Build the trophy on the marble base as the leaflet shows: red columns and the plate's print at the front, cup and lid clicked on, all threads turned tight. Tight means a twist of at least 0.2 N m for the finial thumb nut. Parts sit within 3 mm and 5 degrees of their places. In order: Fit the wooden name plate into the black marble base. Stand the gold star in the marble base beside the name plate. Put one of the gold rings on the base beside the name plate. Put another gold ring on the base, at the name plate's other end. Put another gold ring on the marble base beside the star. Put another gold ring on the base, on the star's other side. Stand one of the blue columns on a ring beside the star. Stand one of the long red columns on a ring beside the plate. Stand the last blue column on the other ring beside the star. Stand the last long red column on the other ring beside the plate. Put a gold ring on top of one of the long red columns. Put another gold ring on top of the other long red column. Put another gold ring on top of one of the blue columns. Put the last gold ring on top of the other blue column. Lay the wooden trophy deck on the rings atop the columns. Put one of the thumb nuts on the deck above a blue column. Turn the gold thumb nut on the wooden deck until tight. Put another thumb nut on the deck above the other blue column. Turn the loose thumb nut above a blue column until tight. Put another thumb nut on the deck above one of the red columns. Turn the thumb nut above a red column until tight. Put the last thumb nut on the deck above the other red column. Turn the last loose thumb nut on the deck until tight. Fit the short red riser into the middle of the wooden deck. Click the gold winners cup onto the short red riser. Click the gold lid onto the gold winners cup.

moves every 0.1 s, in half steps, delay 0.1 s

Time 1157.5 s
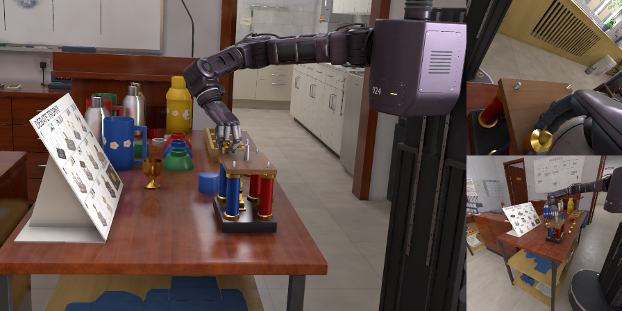C513 R497576598500600500575500434022t513521605i520556605m505556605r492534555l482533550e515520664

R502500502502596502500t501513497m500497499l501500498
R504500499500606500500t502513496i499495498m500497498r500500497l501500498
R504498497498602500500t503514496i499494498m500496498l501500498
R504498497498594500500t504515495i499493498m500495498r500500498
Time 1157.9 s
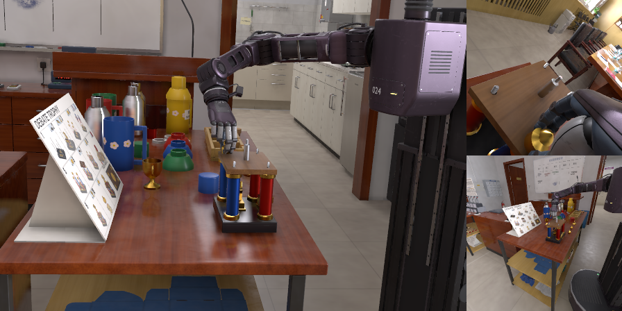C513 R497577598500600501536501407018t511524604i520556605m505555605r492534554l482533548e521517674

R504498497500588502500t505517494i499492498m500494498r500500498l500500498
R504498497500588502500t505518494r500500498l500500498
R503498495498586500500i499491498m499493498r500500498
R503498495498594502500r500500498l500501498
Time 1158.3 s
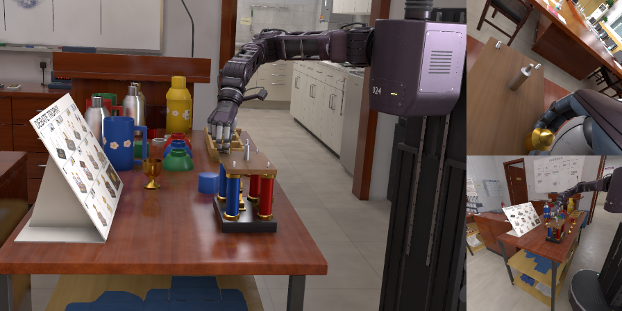C513 R497577599500600502463502407017t511525604i520555605m506554604r492534551l482533546e525516681

R501498496498600502500t505517494l500500499
R501498496498590502500t502508498i499496499m500497499
R499498496498564502500t500499500i500501500m501501500r500500501l500500501e479512467
R499498494500510502500t500498500i500503500m501503500l500500501
